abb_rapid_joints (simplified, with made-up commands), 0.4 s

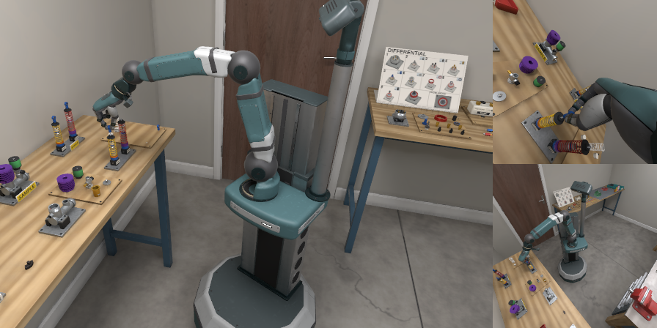R joints 64 7 98 37 -14, 305 -486 159, -12 -9 -99, 61 -79 0, 0, tips 15 39 124, 16 55 126, 7 45 63. Torso joints 477. Base. Camera 968 582 790, -68 -49 -54, -61 79 6
MoveAbsJ [63.9,6.9,98.5,36.7,-14.3], v10, fine, tool0;
g_MoveTo 0.0;
Set_thumb [15.2,38.8,124.0];
Set_index [16.1,55.3,125.5];
Set_middle [6.7,44.8,62.5];
Set_torso [476.5];
Set_base [0.0,0.0,0.0];

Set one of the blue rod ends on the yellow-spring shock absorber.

MoveAbsJ [64.0,7.1,99.5,35.4,-14.1], v30, fine, tool0;
g_MoveTo 0.2;
Set_thumb [16.7,51.7,119.4];
Set_index [18.2,41.9,120.3];
Set_middle [6.6,44.8,62.5];
